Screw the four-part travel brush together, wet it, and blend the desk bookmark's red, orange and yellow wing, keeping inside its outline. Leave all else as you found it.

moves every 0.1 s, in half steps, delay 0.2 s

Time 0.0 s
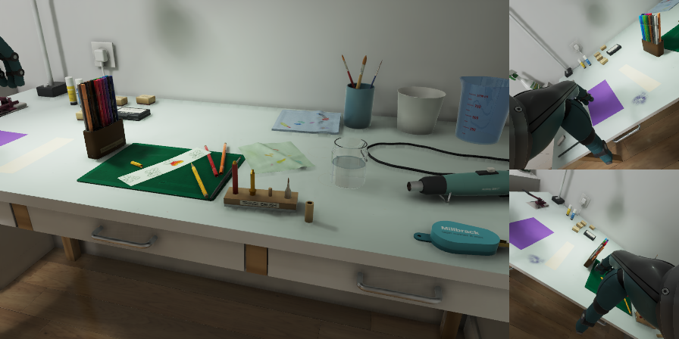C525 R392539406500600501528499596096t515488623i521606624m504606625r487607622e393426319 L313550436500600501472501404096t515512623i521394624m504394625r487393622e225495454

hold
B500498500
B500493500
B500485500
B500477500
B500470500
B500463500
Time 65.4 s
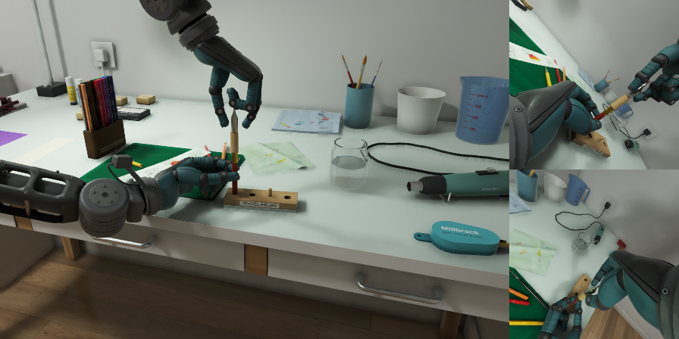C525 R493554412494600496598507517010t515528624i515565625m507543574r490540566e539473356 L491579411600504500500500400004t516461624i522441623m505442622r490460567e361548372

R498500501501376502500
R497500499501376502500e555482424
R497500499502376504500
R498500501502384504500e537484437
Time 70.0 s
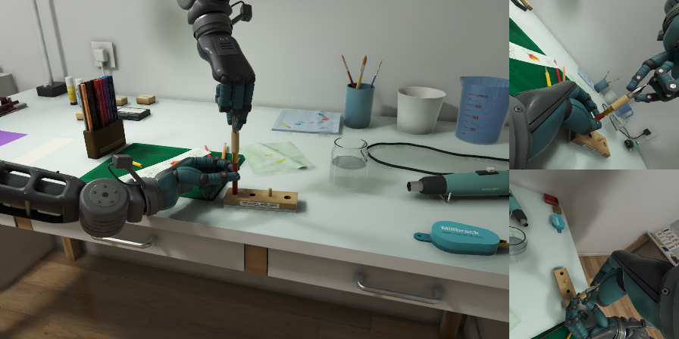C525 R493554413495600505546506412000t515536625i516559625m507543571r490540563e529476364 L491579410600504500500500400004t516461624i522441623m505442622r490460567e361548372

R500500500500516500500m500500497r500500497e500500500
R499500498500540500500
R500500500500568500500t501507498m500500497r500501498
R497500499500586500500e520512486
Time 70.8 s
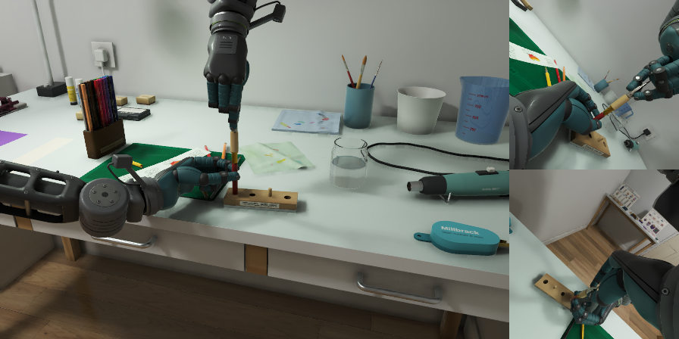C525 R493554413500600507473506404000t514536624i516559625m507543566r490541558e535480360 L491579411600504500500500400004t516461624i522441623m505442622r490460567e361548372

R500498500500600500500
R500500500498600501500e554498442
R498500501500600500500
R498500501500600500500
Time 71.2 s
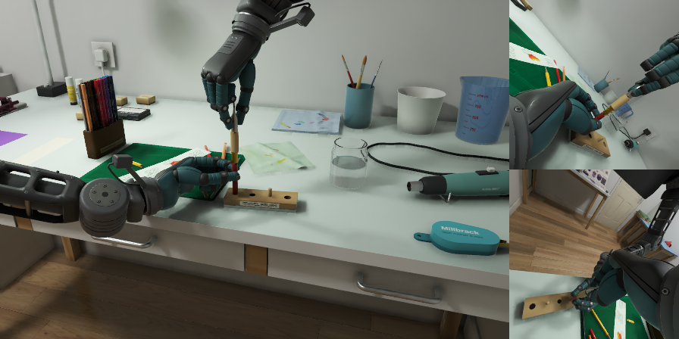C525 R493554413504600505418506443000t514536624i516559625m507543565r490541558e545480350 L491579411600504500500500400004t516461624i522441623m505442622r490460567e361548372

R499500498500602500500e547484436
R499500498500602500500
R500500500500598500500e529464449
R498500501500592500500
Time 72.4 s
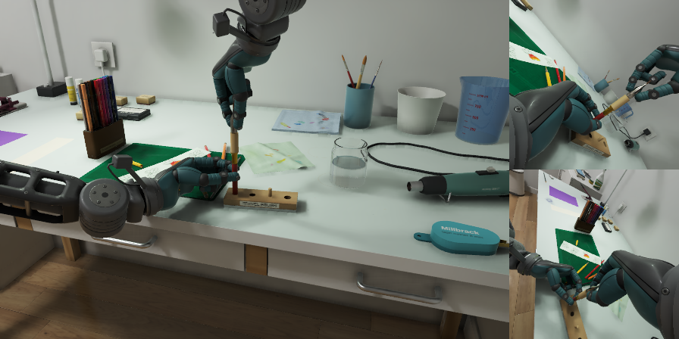C525 R493554413505600495456507589001t515536624i516559625m507544565r490542558e557468331 L491579410600504500500500400004t516461624i522441623m505442622r490460567e361548372

R503500501502592499500
R503500501502598499500e476512544
R501500502499600498500
R503500501499600498500
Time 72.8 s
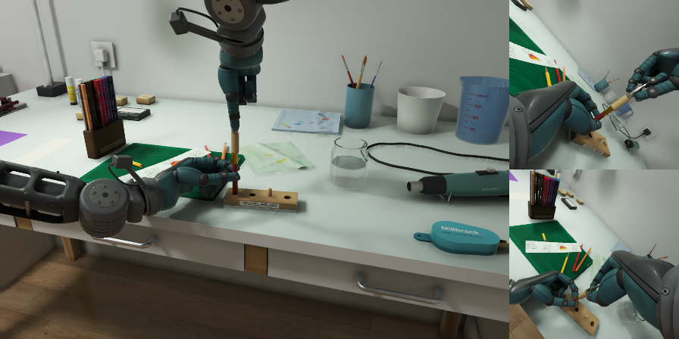C525 R493554413501600493515506599000t515536624i516559625m507544565r490542558e555471336 L491579410600504500500500400004t516461624i522441623m505442622r490460567e361548372

R502502499499602498500e455516565
R501500497499602498500
R501500497497602497500e444508565
R501502497497602499500e446508558
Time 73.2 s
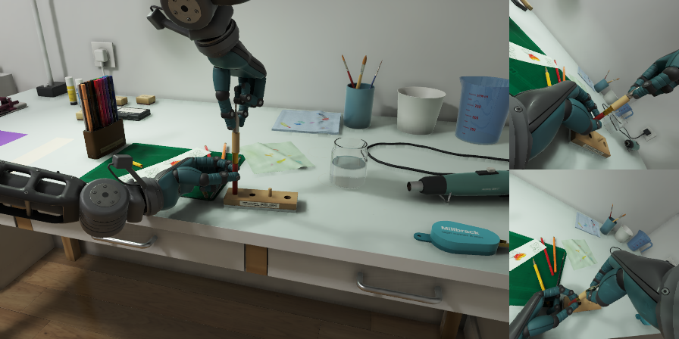C525 R493554413496600495574506567001t515536624i516559626m507544565r490542558e547474348 L491579411600504500500500400004t516461624i522441623m505442622r490460567e361548372

R502500499497602499500
R501502497497600499500
R498500496497590499500e464526532
R499500498499574498500e470510525
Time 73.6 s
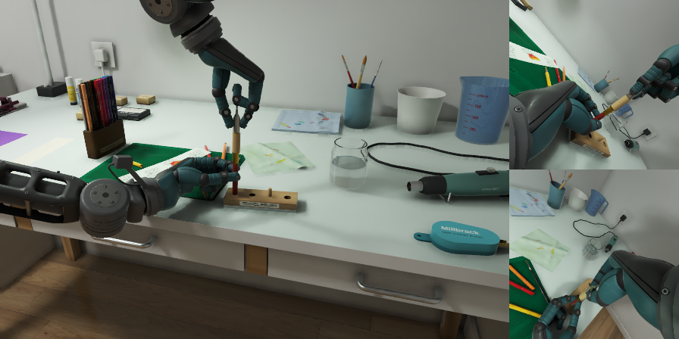C525 R493554412493600498600507503001t515536624i516559626m507544565r490542558e538478357 L491579410600504500500500400004t516461624i522441623m505442622r490460567e361548372

R500498500499546498500
R500498500499520498500
hold
R500502500500500500500
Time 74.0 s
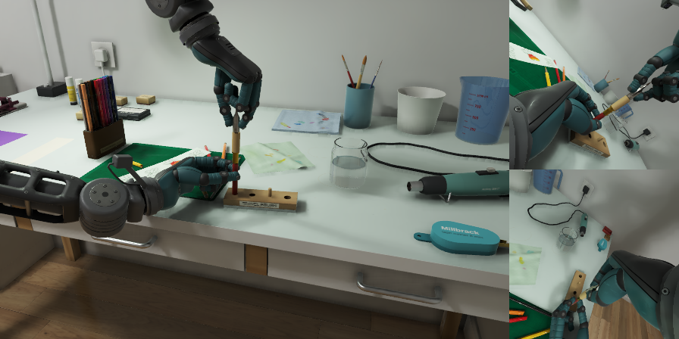C525 R493554412493600500594506467001t515536624i516559626m507544565r490542558e534479361 L491579411600504500500500400004t516461624i522441623m505442622r490460567e361548372

hold
R500500500t501504499i501496499
Rt500501500i500499500
Rt500498500i500502500
Rt500497500i499504500
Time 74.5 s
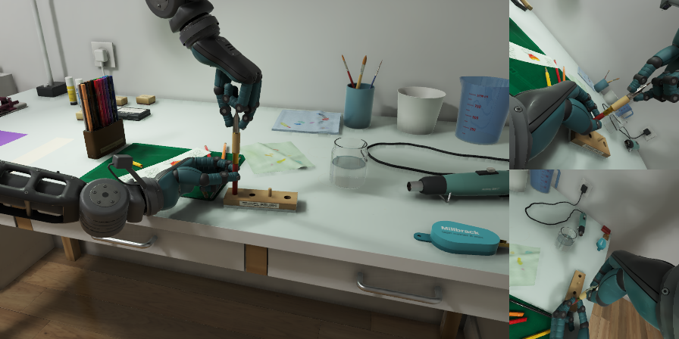C525 R493554412493600500594506467001t515535625i516559626m507544565r490542558e534479361 L491579410600504500500500400004t516461624i522441623m505442622r490460567e361548372

Rt500494500i499506500m500500501r500500501
Rm500500502r500499504
Ri500502500r500499505
Rm499498505r500499505
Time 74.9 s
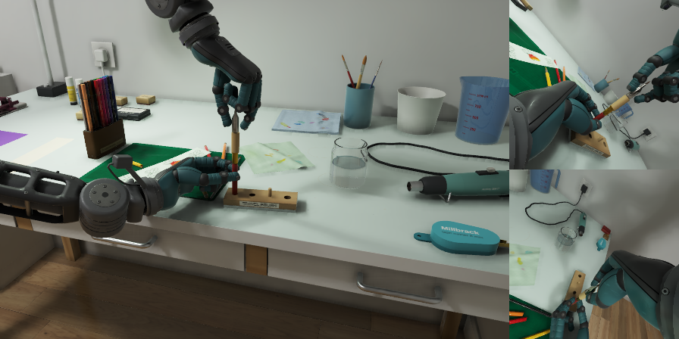C525 R493554412493600500594506467009t515530625i515564626m507544566r490542560e534479361 L491579411600504500500500400004t516461624i522441623m505442622r490460567e361548372

Rr500499504
Rm500499504
R500500500500492500500m500500502
R500500500500466500500m500500502e507484492
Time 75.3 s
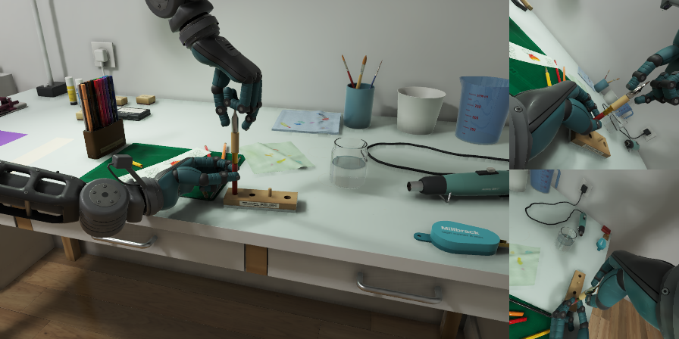C525 R493554412493600500594506467010t515529625i515565626m506542572r490540566e534479361 L491579411600504500500500400004t516461624i522441623m505442622r490460567e361548372

R501500502501436502500m500501502
R501500502501408502500
R501502502501388502500e541466461
R498500501501380502500
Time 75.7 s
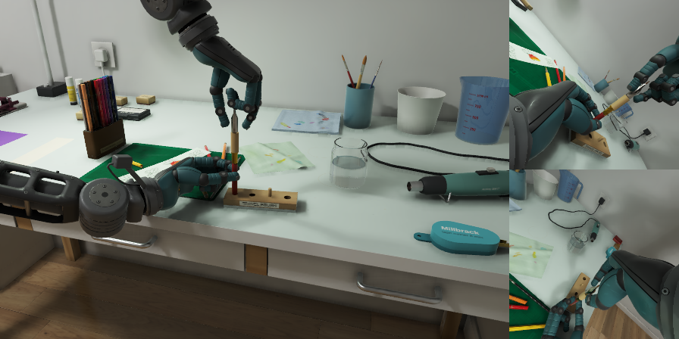C525 R493555413493600497600507505010t515529625i515565626m507543573r490540566e537476358 L491579411600504500500500400004t516461624i522441623m505442622r490460567e361548372

R498498501501378502500e554470440
R497500499501378502500
R497500499501378502500e554482426
R497502499501378502500
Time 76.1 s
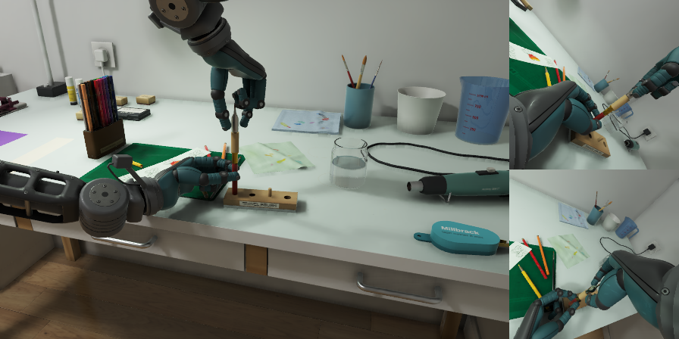C525 R493554413498600493563507578010t515529625i515565626m507543574r490540566e548470347 L491579411600504500500500400004t516461624i522441623m505442622r490460567e361548372

R496498502502382504500e540484433
R498498501502398504500
R498498501502412504500e510470473
R498500501501424502500
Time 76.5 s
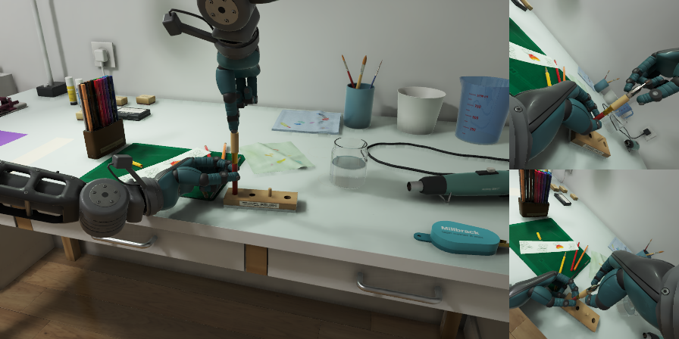C525 R493555412504600494488507599010t515529625i515565626m507543574r490540566e555467334 L491579410600504500500500400004t516461624i522441623m505442622r490460567e361549372

R501498502501434502500
R501500502501440502500
R500500500501442502500e508530494
R498500501501440502500e514556491
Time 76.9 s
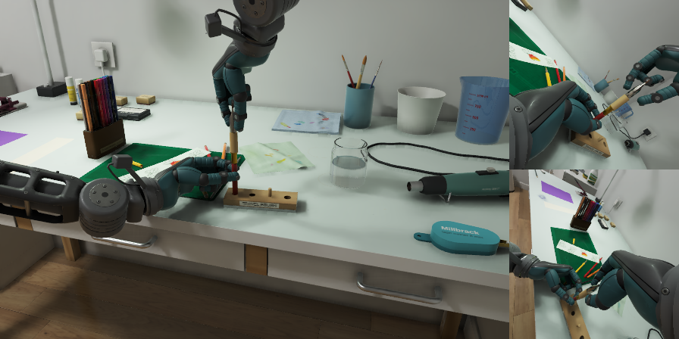C525 R493554413505600496444506582010t515529625i515565626m507543574r490540566e555463333 L491579410600504500500500400004t516461624i522441623m505442622r490460567e361548372

R499500498501436502500
R499498498500428500500
R500500500500420500500
R500500500501406502500
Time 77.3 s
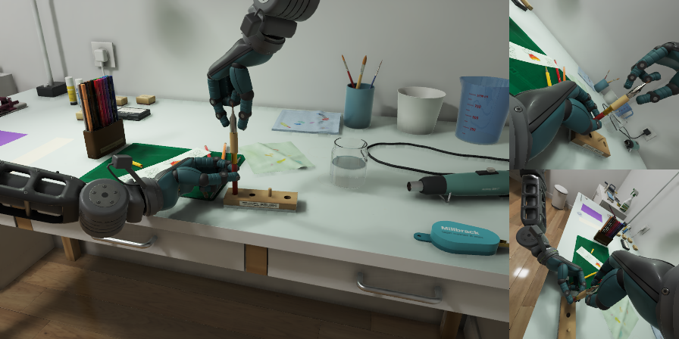C525 R493554412506600499414506551010t515529625i515565626m507543574r490540566e557473333 L491579410600504500500500400004t516461624i522441623m505442622r490460567e361548372

R499500498501396502500e471530551
R499500498503386501500
R500500500503380501500e448512573
R502500499500378500500
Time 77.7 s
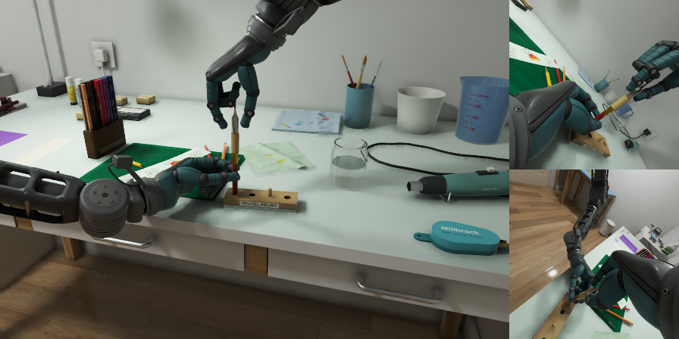C525 R493554412505600503401506484010t515529625i515565626m507543574r490540566e551479342 L491579411600504500500500400004t516461624i522441623m505442622r490460567e361548372

R502500499500376500500e433502575
R503500501502376499500
R503500501502378499500e439490555
R503500501501378497500
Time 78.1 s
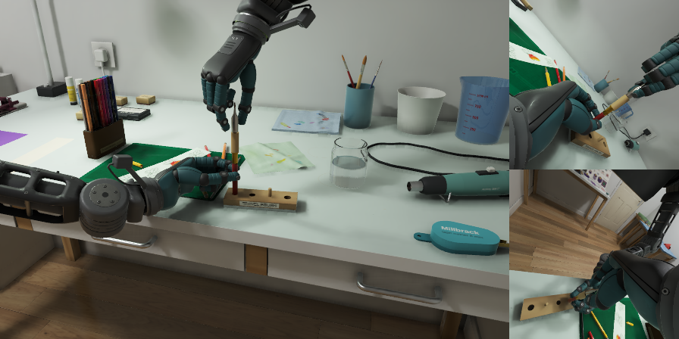C525 R492555412500600506447505416010t515529625i515565626m507543574r490540566e539481356 L491579411600504500500500400004t516461624i522441623m505442622r490460567e361549372

R503502503503380497500e453480537
R503502503503396497500
R503500503501418497500
R503500501501452497500
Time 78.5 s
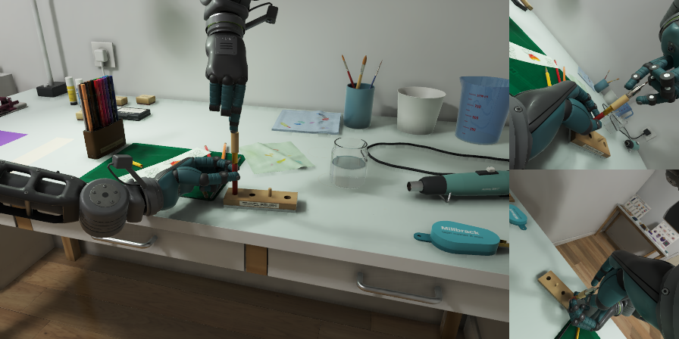C525 R492555412495600505523506403010t515529625i515565626m507543574r490540566e531478363 L491579411600504500500500400004t516461624i522441623m505442622r490460567e361548372

hold
R502500499500496500500
R503500501500500500500
hold
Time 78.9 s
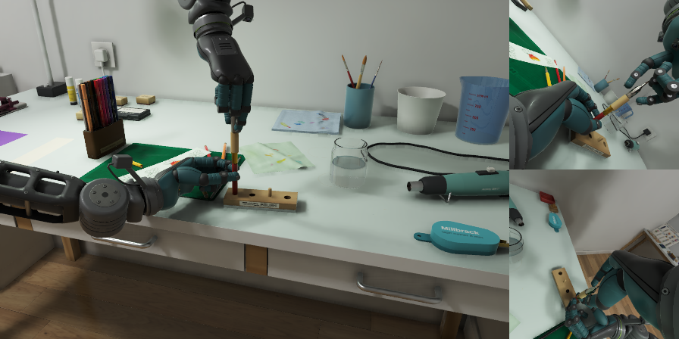C525 R493554412495600504543506410010t515529625i515565626m507543574r490540566e529477364 L491579411600504500500500400004t516461624i522441623m505442622r490460567e361548372

hold
hold
Rt500506500i500494500
R501500502
Rt500506500i501493500
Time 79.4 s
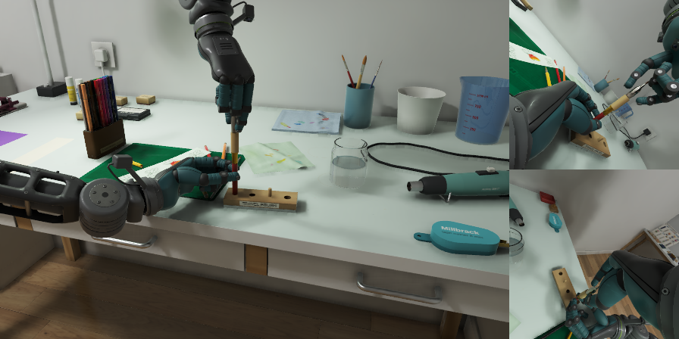C525 R493554412495600504543506410009t515530625i515564626m507543574r490540566e530477364 L491579411600504500500500400004t516461624i522441623m505442622r490460567e361548372

R501500502t500505500i501493500
Rt500502499i500497499
R501500502500504500500t501506498i501494498m500500499r500500499
R500500500500522500500t501508497i501493497m500500497r500500497e501500502
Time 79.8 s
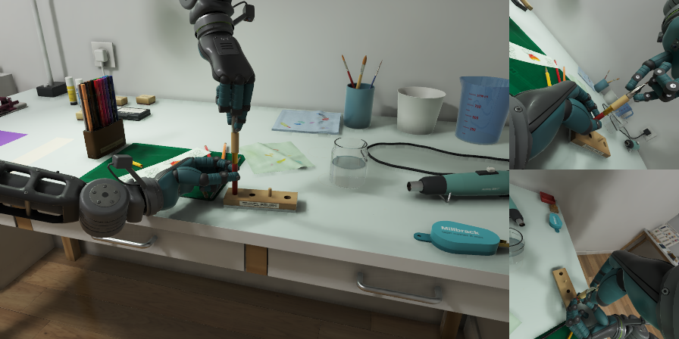C525 R493554413495600504543506410002t515534625i516558627m507543574r490540566e529477364 L491579411600504500500500400004t516461624i522441623m505442622r490460567e361548372

R500500500500546500500i501492498
R500498500500574500500m500500497r500500497
R499500498500590500500m500500497r500500497e526514481
R499500498500598500500m500500497
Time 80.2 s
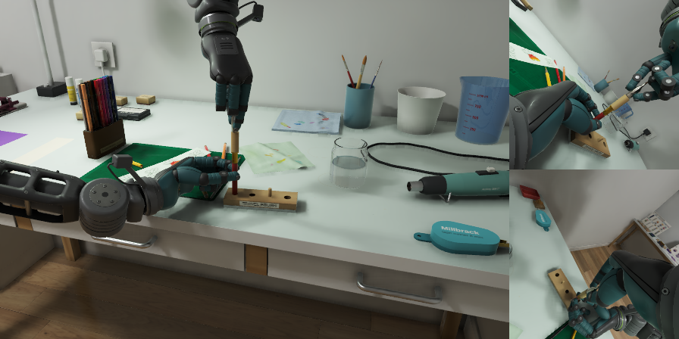C525 R493554413497600506516506401001t515535624i516558626m507543571r490540563e531479363 L491579411600504500500500400004t516461624i522441623m505442622r490460567e361548372

R500498500500600500500m500500497r500500497e539506471
R498498501498602501500
R498498501500600500500t502508498m500501498r500501498
R499500498500600500500e554500446
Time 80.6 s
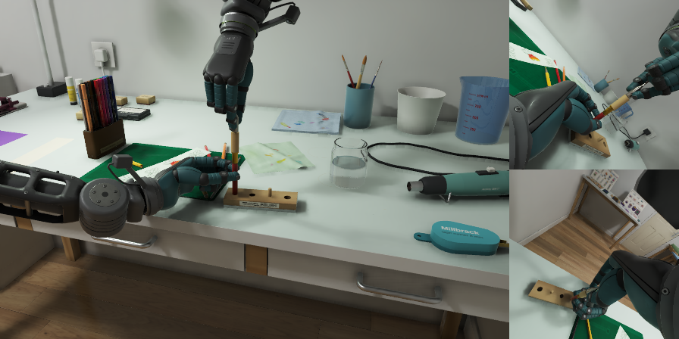C525 R493554413501600506449506414001t514534624i516557626m507544567r490541559e538481357 L491579411600504500500500400004t516461624i522441623m505442622r490460567e361549372

R499500498500600500500
R500500500500600500500e551488439
R498500501500600500500
R500498500500600500500
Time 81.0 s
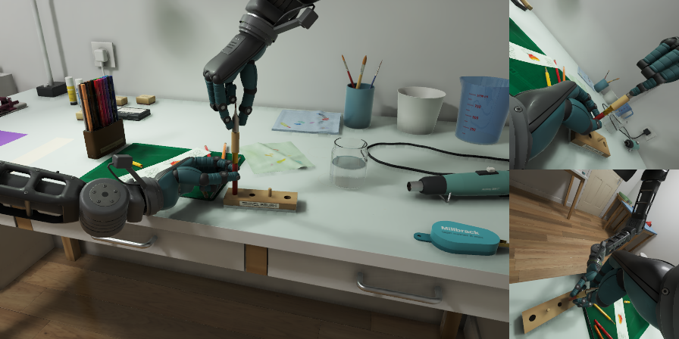C525 R493555413505600504406506466002t514534624i516557626m507545566r490541558e549480346 L491579410600504499499500400004t516461624i522441623m505442622r490460567e361549372

R500500500500600500500e535474442
R500500500500596500500
R500500500500588500500
R499500498500578500500
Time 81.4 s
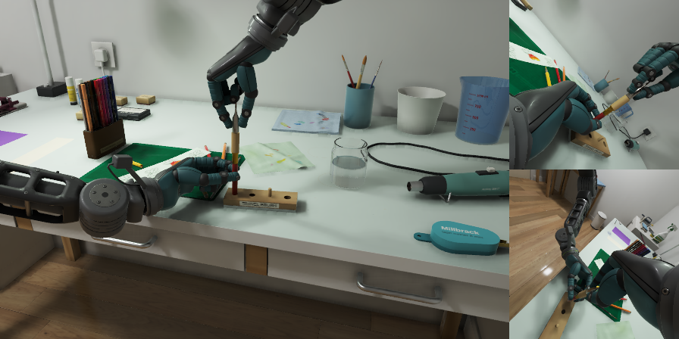C525 R493555413507600499406507533001t515534624i516557626m507545566r490541558e556475335 L491579410600504500500500400004t516461624i522441623m505442622r490460567e361548372

R497500499500570500500
R500500500500564500500
R500500500499562498500e502492495
R500500500499564498500
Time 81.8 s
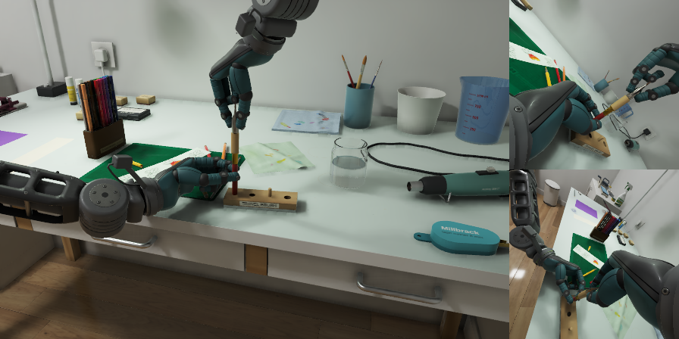C525 R493555413505600497433506574001t515535624i516557626m507545566r490541558e557469331 L491579410600504500500500400004t516461624i522441623m505442622r490460567e361548372

R500500500500570500500
R503500501502578499500
R503500501501588497500e490516522
R501500502499596498500
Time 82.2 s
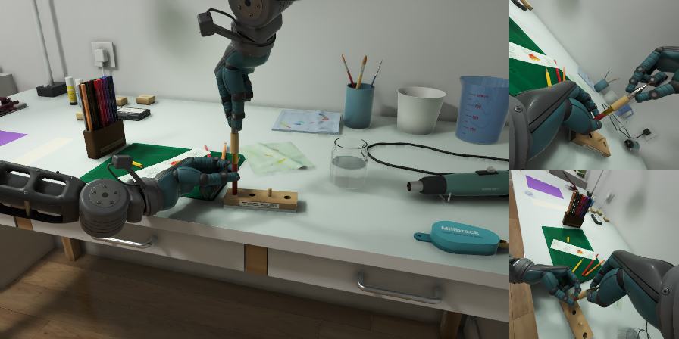C525 R493555412503600494475507596001t514535624i516557626m507545566r490541558e557471331 L491579410600504500500500400004t516461624i522441623m505442622r490460567e361548372

R501500502499600498500e473508552
R503500501499600498500
R503500501499600498500e456506567
R502502499499602498500t503507498i501493497m500500499
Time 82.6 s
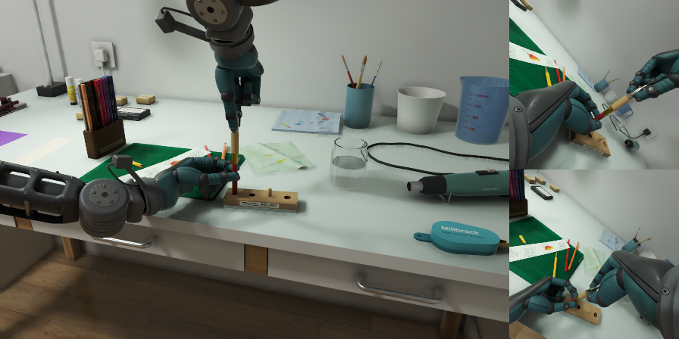C525 R493554413499600493540506592001t515535624i516557626m507545566r490541558e553473340 L491579410600504500500500400004t516461624i522441623m505442622r490460567e361548372

R501500497499602498500e450510563
R501500497497602499500e446510560
R502500499497600497500
R500500500497600497500
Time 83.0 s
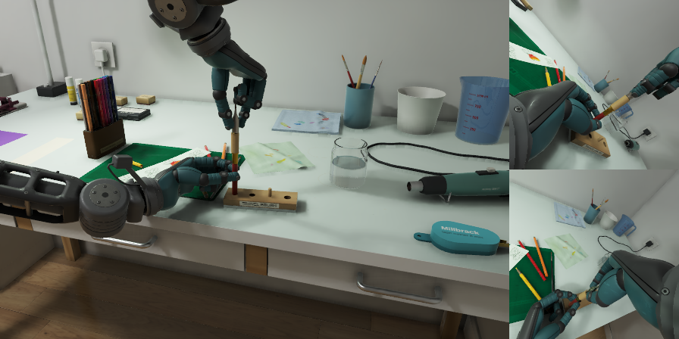C525 R493555412494600496589507544001t515535624i516557626m507545565r490541558e543476352 L491579410600504500500500400004t516461624i522441623m505442622r490460567e361548372

R499500498499598498500e460526536
R499500498499586498500e470514525
R499500498499566498500e476492520
R500500500499538498500
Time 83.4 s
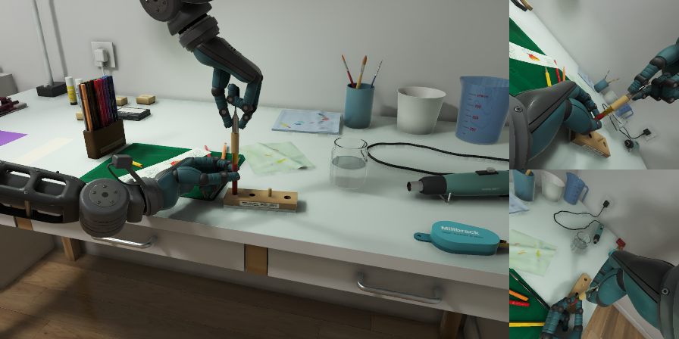C525 R493555412493600499598507480001t516535624i516557626m507545565r490541558e535480359 L491579410600504500500500400004t516461624i522441623m505442622r490460567e361549372

R500498500500514500500
hold
hold
R501500502500500500500
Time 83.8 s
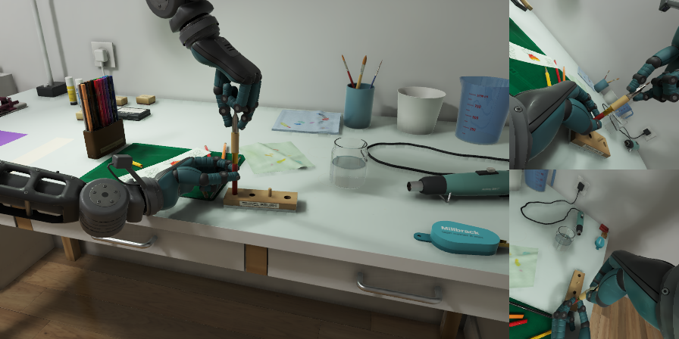C525 R493555412493600500593506464001t516535624i516557626m507545565r490541558e533479361 L491579410600504500500500400004t516461624i522441623m505442622r490460567e361548372

hold
R500500500
Rt501504499i501496499
Rt500501500i500499500
Rt500498500i500502500
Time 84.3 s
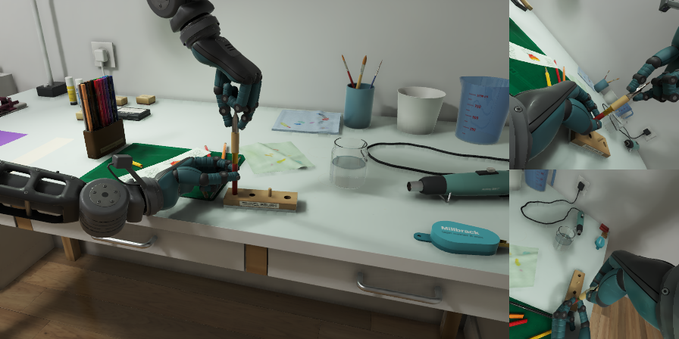C525 R493555412493600500593506464002t516535624i516557626m507545565r490541558e533479361 L491579410600504500500500400004t516461624i522441623m505442622r490460567e361548372

Rt500496500i499504500
Rt500494500i499507500m500500502r500499502
Ri499506500m500501503r500499505
Rt500498500m500499506r500499506
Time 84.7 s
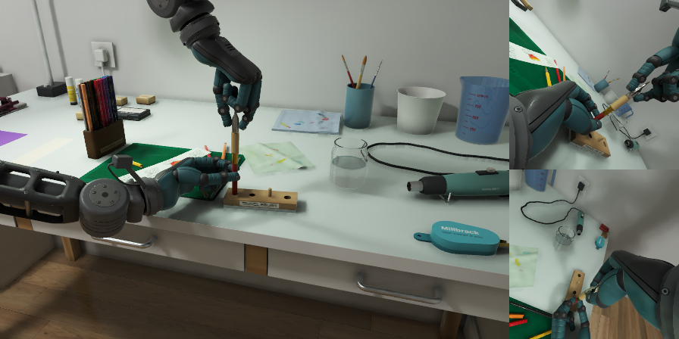C525 R493555412493600500593506464009t515529625i515563626m507545566r490541559e533479361 L491579411600504500500500400004t516461624i522441623m505442622r490460567e361548372

Rr500500505
Rm499500502
Rm499500502r500500502
R500500500500486500500m500500502
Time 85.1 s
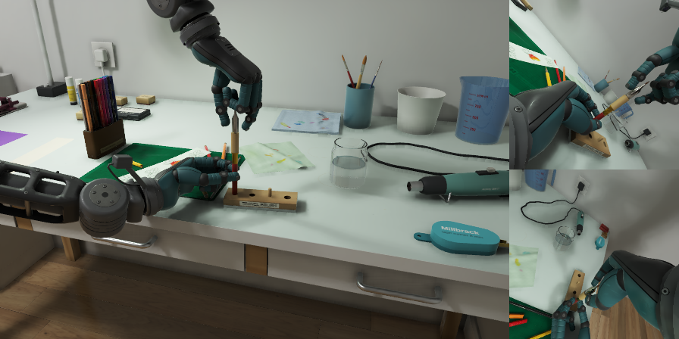C525 R493555412493600500593506464011t515528625i515565626m507544571r490540565e533479361 L491579411600504500500500400004t516461624i522441623m505442622r490460567e361548372

R500500500500458500500i500499500m500500502
R500500500500426500500m500500502e519476484
R501500502501400502500
R501500502501384502500e546462457
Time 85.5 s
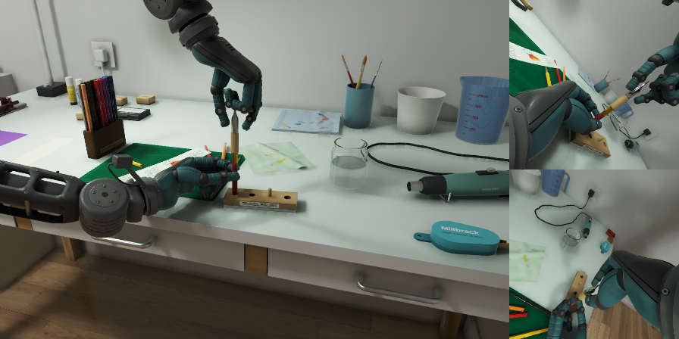C525 R493555412494600498599506489011t515528625i515565626m506544573r490540566e535477359 L491579411600504500500500400004t516461624i522441623m505442622r490460567e361548372

R500500500501378502500
R497500499501378502500e556472436
R497500499501378502500
R498500501501378502500e557482423
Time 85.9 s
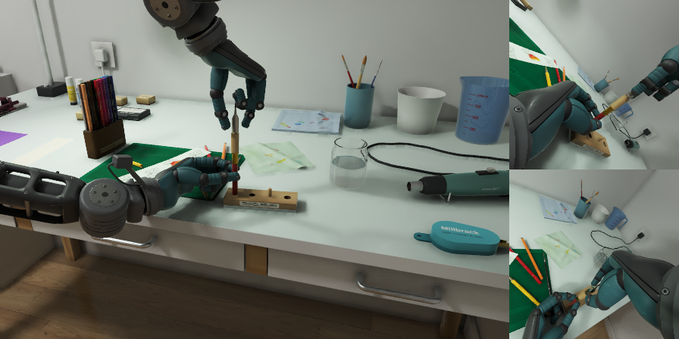C525 R493555413497600494576507565011t515528625i515565626m506544574r490540566e545471349 L491579410600504500500500400004t516461624i522441623m505442622r490460567e361549372

R498500501501378502500
R498500501502386504500e537484437
R497500499502398504500
R498500501502410504500e507464477
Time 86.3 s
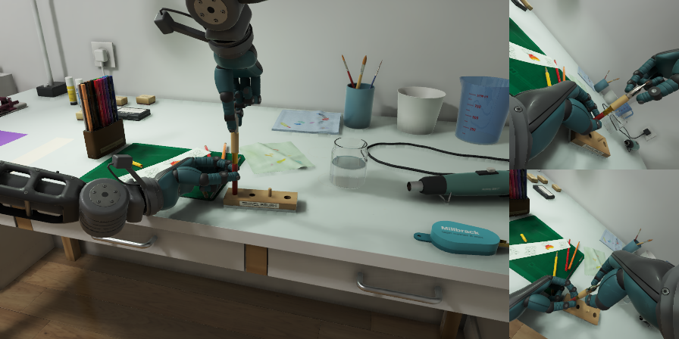C525 R493555412503600493503507600011t515528625i515565626m506544574r490540566e554468336 L491579411600504500500500400004t516461624i522441623m505442622r490460567e361549372

R500500500499424503500
R501498502501434502500
R501498502501440502500e503504497
R499498503501440502500e512540492
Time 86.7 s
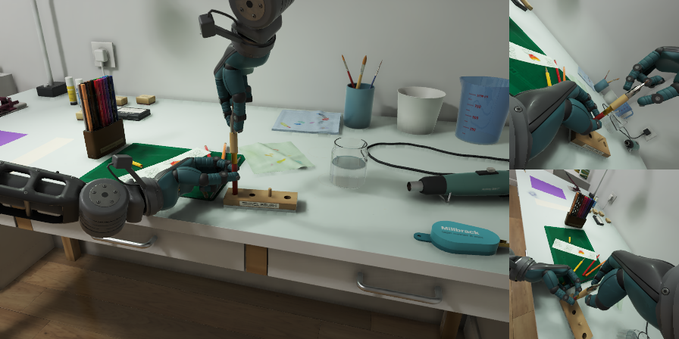C525 R493555412505600495450507586011t515528625i515565626m506544574r490540566e555462333 L491579411600504500500500400004t516461624i522441623m505442622r490460567e361549372

R498498501501438502500
R501500497501432502500e508560498
R501500497500424500500
R502500499500412500500
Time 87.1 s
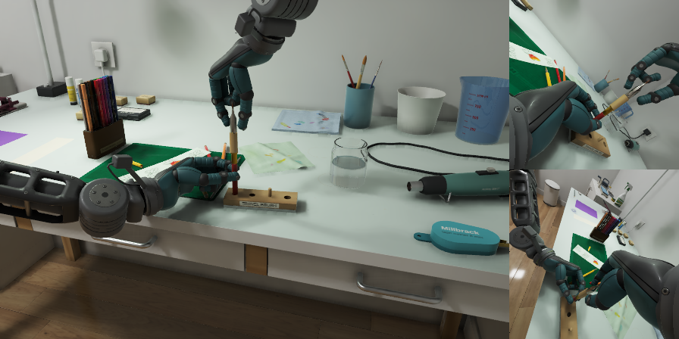C525 R493554412506600498415506552011t515528625i515565626m506544574r490540566e557470332 L491579410600504500500500400004t516461624i522441623m505442622r490460567e361548372

R498500501501400502500
R500500500501390502500e465528558
R500500500503384501500
R501500502503378501500e441508578
